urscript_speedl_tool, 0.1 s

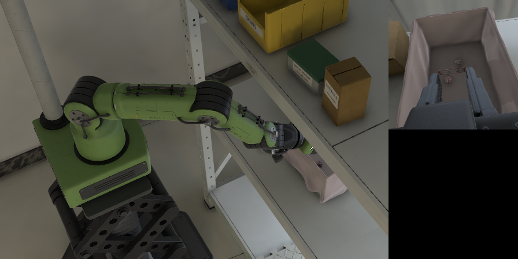R 257 1382 1135, 74 55 39, 49 -4 -87, 38. Camera 1522, -6 76 65, 100 8 0

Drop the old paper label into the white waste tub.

speedl(in_tool([-0.005, 0.006, 0.003, 0.00, 0.00, 0.00]), a=5)
rq_move(159)
